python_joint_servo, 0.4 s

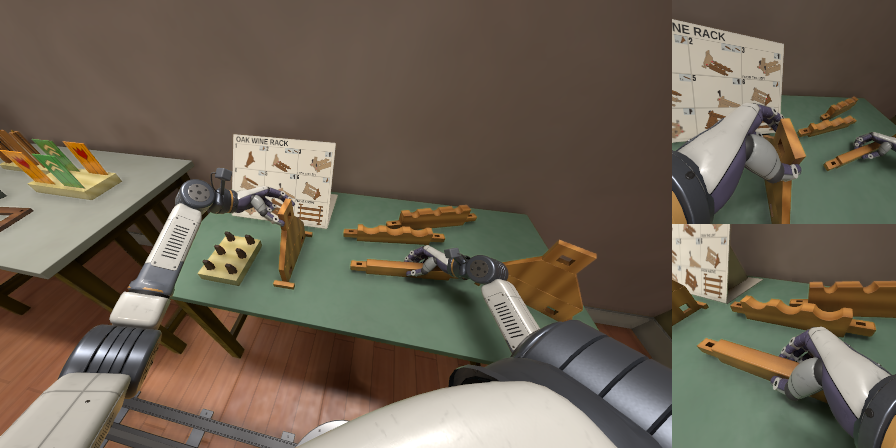R joints -22 28 30 107 67 -55 13, 427 -414 813, 26 59 -77, 91 -41 0, 23, tips 16 27 124, 20 65 125, 4 65 125, -13 63 122, -28 63 109. L joints 54 6 -34 63 78 -68 12, 634 -82 992, -42 -66 -63, -84 54 0, 63, tips 15 -9 125, 24 -87 125, 6 -87 125, -10 -40 62, -21 -39 56. Torso joints 704. Base. Head -23 44. Camera 126 -32 1420, 66 -28 -69, -38 -92 0
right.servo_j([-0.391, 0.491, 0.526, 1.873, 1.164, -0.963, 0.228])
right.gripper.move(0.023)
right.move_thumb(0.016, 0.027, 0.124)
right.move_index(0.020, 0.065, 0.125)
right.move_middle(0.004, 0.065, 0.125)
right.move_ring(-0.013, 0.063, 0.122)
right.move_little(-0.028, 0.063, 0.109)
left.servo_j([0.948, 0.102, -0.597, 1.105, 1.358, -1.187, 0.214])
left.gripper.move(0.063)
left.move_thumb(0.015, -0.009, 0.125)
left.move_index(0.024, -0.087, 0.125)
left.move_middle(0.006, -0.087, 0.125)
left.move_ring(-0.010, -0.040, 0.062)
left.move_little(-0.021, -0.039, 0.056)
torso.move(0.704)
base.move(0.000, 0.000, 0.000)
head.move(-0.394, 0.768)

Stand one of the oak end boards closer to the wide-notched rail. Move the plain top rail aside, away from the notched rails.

right.servo_j([-0.425, 0.505, 0.570, 1.947, 1.169, -0.999, 0.282])
right.gripper.move(0.008)
right.move_thumb(0.018, 0.057, 0.113)
right.move_index(0.020, 0.048, 0.120)
right.move_middle(0.004, 0.056, 0.122)
right.move_ring(-0.013, 0.059, 0.120)
right.move_little(-0.027, 0.060, 0.109)
left.servo_j([0.960, 0.111, -0.601, 1.181, 1.333, -1.197, 0.303])
left.gripper.move(0.048)
left.move_thumb(0.017, -0.042, 0.119)
left.move_index(0.023, -0.069, 0.124)
left.move_middle(0.006, -0.070, 0.122)
left.move_ring(-0.010, -0.041, 0.058)
left.move_little(-0.021, -0.040, 0.054)
